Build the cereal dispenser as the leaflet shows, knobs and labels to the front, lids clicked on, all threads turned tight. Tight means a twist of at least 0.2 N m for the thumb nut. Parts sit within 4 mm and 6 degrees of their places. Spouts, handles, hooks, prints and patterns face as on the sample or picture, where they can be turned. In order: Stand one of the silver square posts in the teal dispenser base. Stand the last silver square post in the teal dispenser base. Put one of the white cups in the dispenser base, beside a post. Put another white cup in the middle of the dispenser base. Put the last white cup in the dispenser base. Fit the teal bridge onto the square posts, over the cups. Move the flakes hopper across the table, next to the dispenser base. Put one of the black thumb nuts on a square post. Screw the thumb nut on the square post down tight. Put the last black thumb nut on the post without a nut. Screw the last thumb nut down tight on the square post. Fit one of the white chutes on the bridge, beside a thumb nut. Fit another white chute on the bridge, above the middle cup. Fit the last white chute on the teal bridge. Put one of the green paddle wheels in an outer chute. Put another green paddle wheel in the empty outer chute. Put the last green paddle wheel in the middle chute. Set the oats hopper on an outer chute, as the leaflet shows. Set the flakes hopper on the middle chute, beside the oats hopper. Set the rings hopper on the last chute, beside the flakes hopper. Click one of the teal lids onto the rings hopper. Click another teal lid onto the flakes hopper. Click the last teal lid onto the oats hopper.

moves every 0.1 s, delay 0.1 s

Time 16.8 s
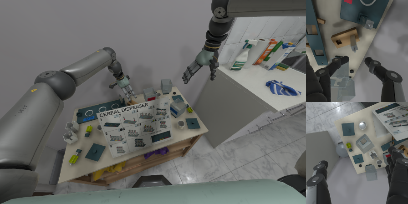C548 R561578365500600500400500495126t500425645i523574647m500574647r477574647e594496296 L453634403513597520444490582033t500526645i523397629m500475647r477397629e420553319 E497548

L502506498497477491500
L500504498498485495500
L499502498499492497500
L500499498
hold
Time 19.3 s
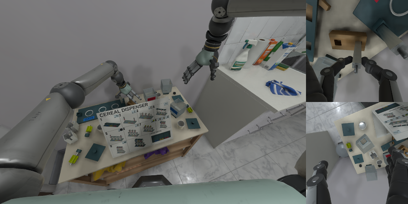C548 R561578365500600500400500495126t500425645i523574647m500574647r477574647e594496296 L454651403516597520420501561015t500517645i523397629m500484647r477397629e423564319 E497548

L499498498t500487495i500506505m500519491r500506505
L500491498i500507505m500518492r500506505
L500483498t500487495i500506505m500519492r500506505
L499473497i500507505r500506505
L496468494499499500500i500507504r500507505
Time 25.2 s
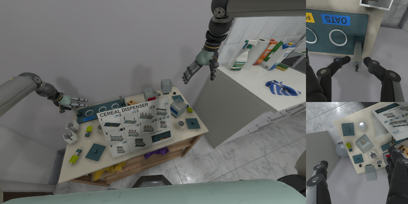C548 R561578365500600500400500495126t500425645i523574647m500574647r477574647e594496297 L354647373495597524405503468028t500524645i523399630m500478647r477399630e370561284 E497548

L505469497t500501500i500499499m500499500
L520481489500502500500t500505500m500495500
L536497480500505500500t500508500m500492500
L543507475500506500500t500511500m500489500
L546508475500506500500t500512500m500488500
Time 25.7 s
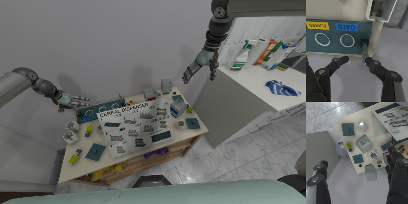C548 R561578365500600500400500495126t500425645i523574647m500574647r477574647e594496297 L364639367496597524404503472038t500529645i523397629m500473647r477398629e365558278 E497548

L545508475500506500500t500513500m500488500
L546509474500507500500
L545509474500507500500
L546508475500506500500
L545508475500506501500e501502501
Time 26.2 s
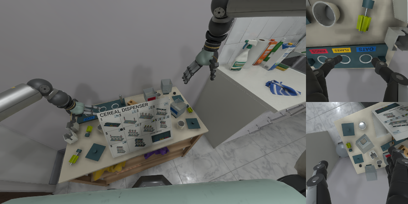C548 R561578365500600500400500495126t500425645i523574647m500574647r477574647e594496297 L388644353498597525401502484064t500542645i523397629m500460647r477398629e361561269 E497548

L544509476500507501500
L541514477500507500500
L535518480499506500500
L523517487499505500500
L510513494500503500500
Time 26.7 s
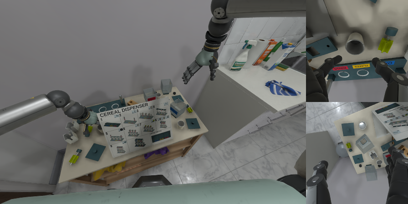C548 R561578365500600500400500495126t500425645i523574647m500574647r477574647e594496297 L409652342499597525400500495065t500543645i523397629m500459647r477398629e362564270 E497548

L503507497
L501502498
hold
hold
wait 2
L501498501
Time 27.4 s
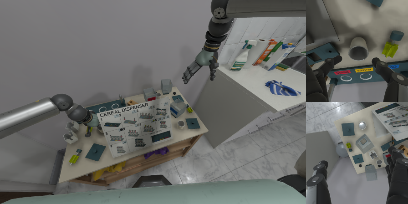C548 R561578365500600500400500495126t500425645i523574647m500574647r477574647e594496297 L410655341500597525400501497065t500543645i523397629m500459647r477398629e362566270 E497548

hold
L501499500
hold
hold
L500503499
L500507500t500498500m500502500
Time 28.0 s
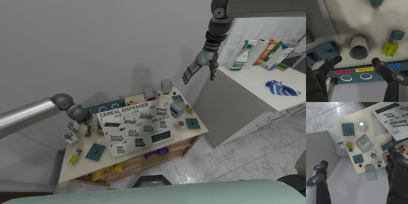C548 R561578365500600500400500495126t500425645i523574647m500574647r477574647e594496297 L410655341500597525400501497065t500543645i523397629m500459647r477398629e362566271 E497548

L500513500t500495500m500505500
L499517499
L499515499t500495500m500505500
L499509499501501500500t500495500m500505500
L500504499t500495500m500505500
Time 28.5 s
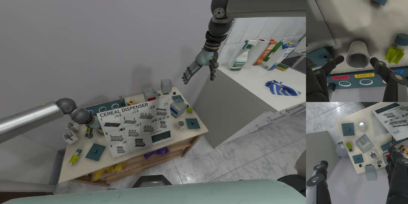C548 R561578365500600500400500495126t500425645i523574647m500574647r477574647e594496297 L410663342500597525400501497056t500538645i523397629m500464647r477398629e363569271 E497548

Lt500495500m500505500
Lt500495500m500506500
Lt500495500m500506500
Lt500497499m500504499
Lt500493498i500504504m500511497r500503503
L501498499t500489497i500506505m500518495r500505504
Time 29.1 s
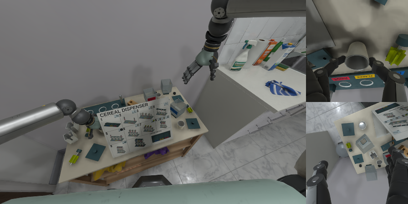C548 R561578365500600500400500495126t500425645i523574647m500574647r477574647e594496297 L409663342500597526400501498046t500533645i523397629m500469647r477398629e363569270 E497548

L501492499t500488497i500506505m500519495r500506505
L498487502500498500500t500487497i500506505m500519495r500506505
L486486512499492500500i500506505r500506505
L474488523498486500500i500506505r500507505
L468488531499482500500i500506504r500507504e508495518
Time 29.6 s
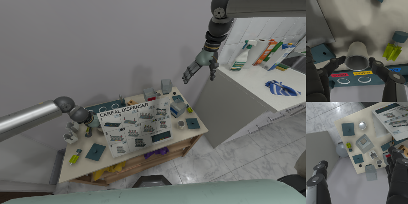C548 R561578365500600500400500495126t500425645i523574647m500574647r477574647e594496297 L407659344499597525400501493044t500532645i523405635m500470647r477405635e363568271 E497548

L465490533499480500500i500504503r500507504
L463489534499479500500i500503502r500507504
L463489534500479500500i500503502r500507504
L464489533500480501500i500501501r500507504
L465490533501480501500i500501500r500507503
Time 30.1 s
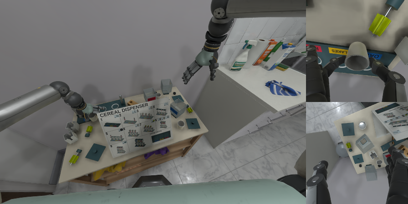C548 R561578365500600500400500495126t500425645i523574647m500574647r477574647e594496297 L388654362491597521410501457044t500532645i523411640m500470647r477415642e368566281 E497548

L467495532501479502500
L469501528501479502500
L480506518501483502500
L491509508502489502500
L498506502
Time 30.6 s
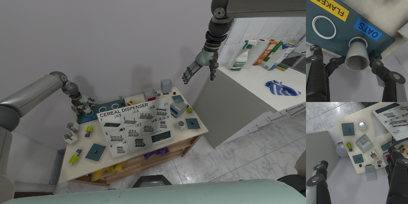C548 R561578365500600500400500495126t500425645i523574647m500574647r477574647e594496297 L371654378483597516432500427044t500532645i523417644m500470647r477423645e379566295 E497548

hold
hold
hold
hold
hold
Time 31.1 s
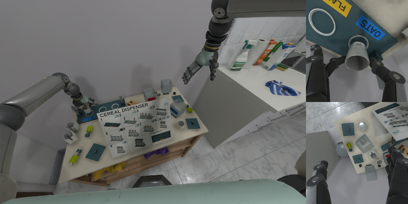C548 R561578365500600500400500495126t500425645i523574647m500574647r477574647e594496297 L371656379481597517435500424044t500532645i523417644m500470647r477423645e380568296 E497548

L501499498
hold
hold
hold
L500503498499500499500
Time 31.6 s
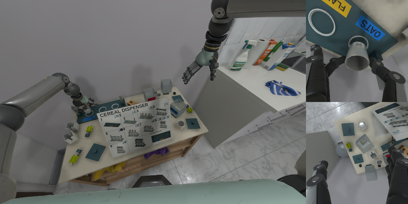C548 R561578365500600500400500495126t500425645i523574647m500574647r477574647e594496297 L371656379481597517435500424044t500532645i523417644m500470647r477423645e380568295 E497548

L499508497499500497500
L500511498
L501509498
L501505499
hold
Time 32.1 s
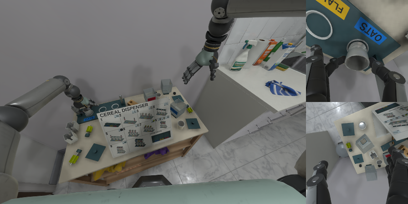C548 R561578365500600500400500495126t500425645i523574647m500574647r477574647e594496297 L370661378484597516435501424044t500532645i523417644m500470647r477423645e382569296 E497548

hold
L501499498
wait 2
Ri500505498r500505498
Ri500514493r500514493
Ri500523487r500523487
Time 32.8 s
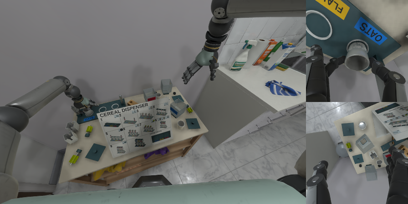C548 R561578365500600500400500495126t500425645i523578645m500574647r477578645e594496297 L370661378484597516435501424044t500532645i523417644m500470647r477423645e381570296 E497548

hold
Ri500513491r500513491
Ri500509493r500509493
hold
hold
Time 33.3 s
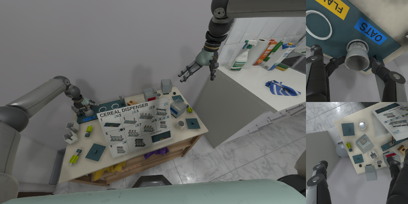C548 R561578365500600500400500495126t500424645i523600631m500574647r477600631e594496297 L370661378484597516435501424044t500532645i523417644m500470647r477423645e381570296 E497548

Rt500502500i500501499m500499500r500501499 Lt500491498i500495497m500515496
Rt500505500m500495500 Lt500497499i500498499m500505499
Rt500508500m500492500 Lt500501500i500500501m500499500
Rt500510500m500490500 Li500501500
Rt500510500m500490500 Lt500501500
Rt500509500m500489500 Lt500501500i500502502m500499500
